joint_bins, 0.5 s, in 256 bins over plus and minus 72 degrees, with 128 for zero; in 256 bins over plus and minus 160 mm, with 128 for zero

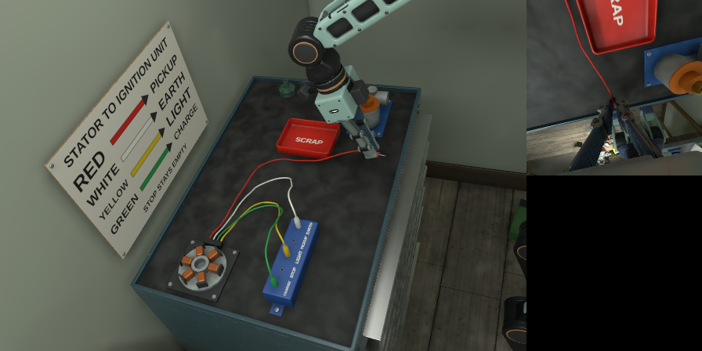R joints -18 43 -6 81 5 77 4, 494 122 1013, -35 -6 -94, 12 -99 1, 9. Torso joints 424. Camera 264 782 1742, 43 -53 -74, -88 -43 -20

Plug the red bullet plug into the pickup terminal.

107 104 124 152 120 94 155 0 128
